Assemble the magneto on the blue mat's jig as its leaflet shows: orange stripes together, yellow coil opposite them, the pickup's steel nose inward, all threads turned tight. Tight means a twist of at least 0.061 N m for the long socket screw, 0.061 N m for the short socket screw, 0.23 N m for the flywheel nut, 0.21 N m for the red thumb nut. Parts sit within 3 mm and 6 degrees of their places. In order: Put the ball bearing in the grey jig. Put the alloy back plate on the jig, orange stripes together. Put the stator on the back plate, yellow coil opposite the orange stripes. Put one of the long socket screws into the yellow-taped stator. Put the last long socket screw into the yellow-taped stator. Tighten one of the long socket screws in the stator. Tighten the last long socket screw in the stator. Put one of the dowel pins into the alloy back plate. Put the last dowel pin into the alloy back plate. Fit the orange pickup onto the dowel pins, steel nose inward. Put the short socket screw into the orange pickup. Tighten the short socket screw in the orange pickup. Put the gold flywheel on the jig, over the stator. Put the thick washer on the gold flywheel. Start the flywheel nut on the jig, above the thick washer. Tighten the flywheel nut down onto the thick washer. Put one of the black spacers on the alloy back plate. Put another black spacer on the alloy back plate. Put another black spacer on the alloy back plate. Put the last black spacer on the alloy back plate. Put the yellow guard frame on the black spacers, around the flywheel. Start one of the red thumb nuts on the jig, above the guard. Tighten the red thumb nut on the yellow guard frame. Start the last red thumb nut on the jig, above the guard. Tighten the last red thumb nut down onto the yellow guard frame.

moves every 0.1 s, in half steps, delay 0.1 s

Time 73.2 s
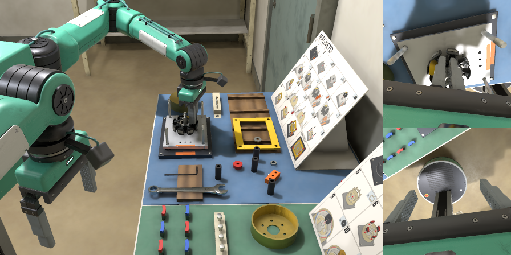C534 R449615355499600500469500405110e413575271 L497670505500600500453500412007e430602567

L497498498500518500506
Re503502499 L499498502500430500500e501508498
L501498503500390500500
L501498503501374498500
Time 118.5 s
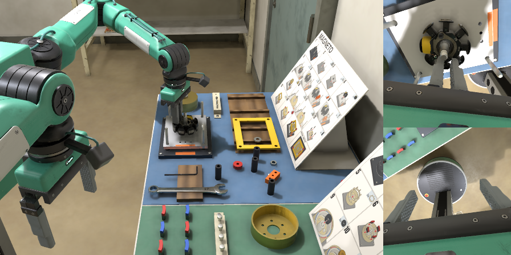C534 R449615355499600500469500405110e413576271 L485670505500600500480500402012e420597569

L499500494500382500500
L499500494500382500500e511510498
L499498494500400500488
L498498496498482499500
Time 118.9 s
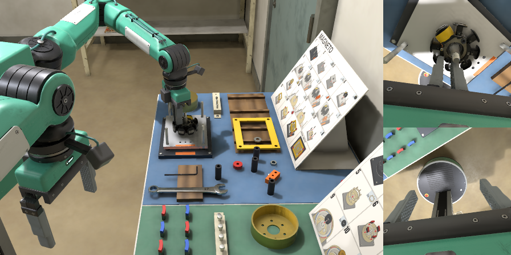C534 R449615355499600500469500405110e413576271 L485670504500600501555501417012e421598569

L494500501500570500500
L496500502500610500500
L496498502500618500500
L498498503500618500500e500504500
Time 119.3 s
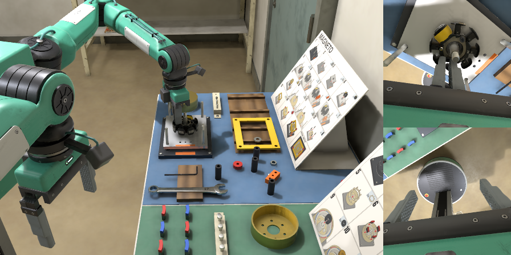C534 R449615355499600500469500405110e413576271 L485670505500600500519500402007e421597569

L498498503500618500500
L499498502500618500500
L499498502500602500510
L498498499500520500506
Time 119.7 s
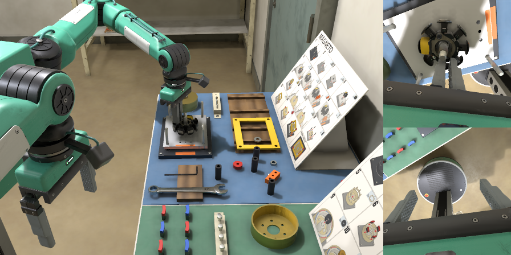C534 R449615355499600500469500405110e413576271 L485670506500600500444500417007e420597569

L498500496501430498500
L496498495501390498500e506508499
L497498493498382499500
L499500494498382499500
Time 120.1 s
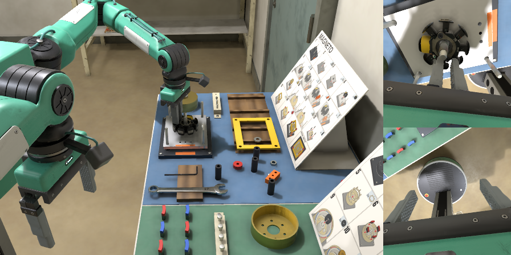C534 R449615355499600500469500405110e413576271 L485670505500600501469501405012e420598569

L499500494500384500500
L499498494500384500500
L499498494500398500487
L497498498500482500500
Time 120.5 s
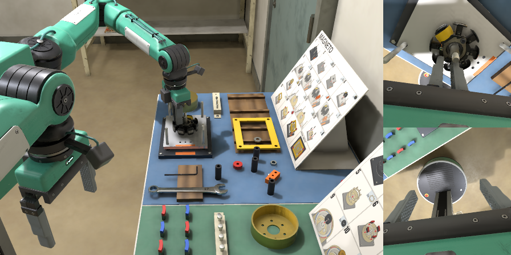C534 R449615355499600500469500405110e413576271 L485670504500600501563501422013e422598569

L496498499498570499500e497504501
L496498502498610499500
L496498502500618500500
L498498503500618500500
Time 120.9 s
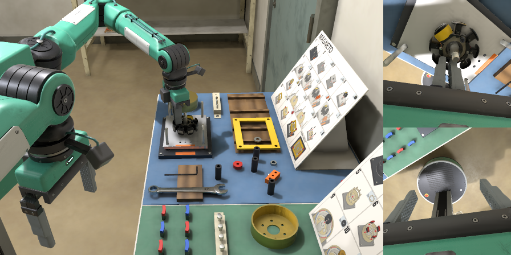C534 R449615355499600500469500405110e413576271 L485670505500600500530500405006e421598569

L498498503500618500500
L501498503501618498500e499502502
L499498502500602500510
L498498499500518500506
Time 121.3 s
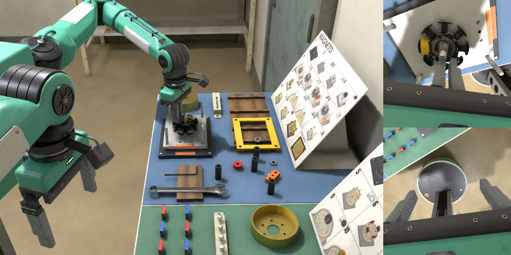C534 R449615355499600500469500405110e413576271 L485670506500600500444500417006e420597569

L498498496501430498500
L496498495500390500500
L496500495500382500500e508508498
L499498494500382500500
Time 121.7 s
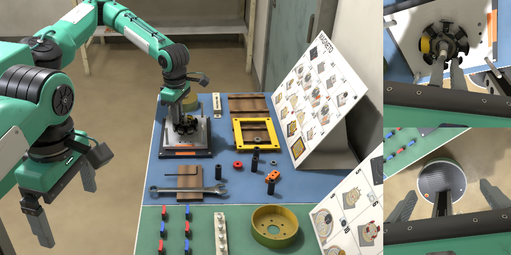C534 R449615355499600500469500405110e413576271 L485670505500600500480500402012e420598569

L500498493500384500500
L499500494500384500500
L499498494500400500488
L497498498498482499500
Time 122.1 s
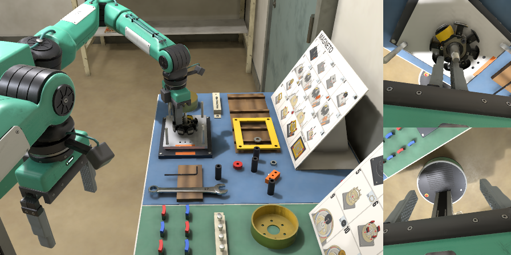C534 R449615355499600500469500405110e413576271 L485670504500600501555501416012e421598569

L496498502498570499500e498504499
L496498502501610498500
L498498503501616498500
L499498502500618500500
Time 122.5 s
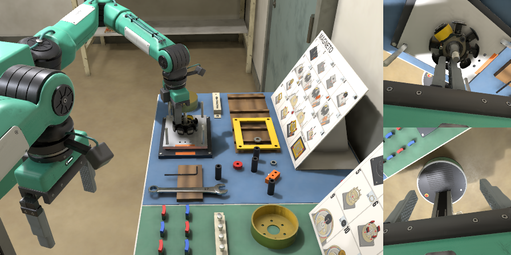C534 R449615355499600500469500405110e413576271 L485670505500600500518500402007e420598569

L501498503500618500500
L502498501500618500500e502506501
L500498500501602498510
L499498497499518497506
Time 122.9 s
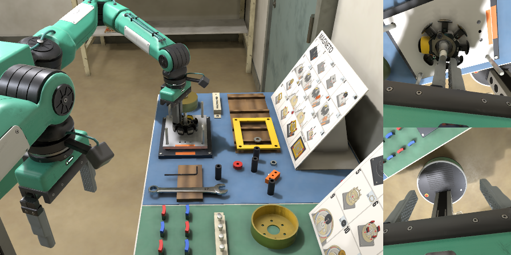C534 R449615355499600500469500405110e413576271 L485670506500600500436500423008e420598569

L495498497500430500500
L496500495500390500500
L497500493500384500500
L499498494498384499500
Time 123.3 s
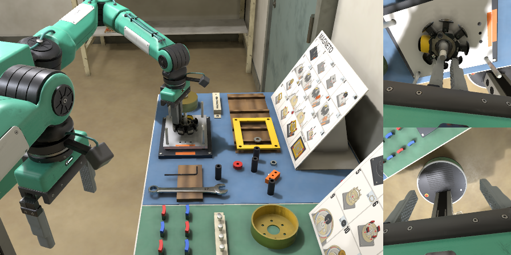C534 R449615355499600500469500405110e413576271 L485670505500600500480500402012e421597569

L502498494498382499500e504508501
L502498494500382500500
L499498494500400500488
L496500499500482500500
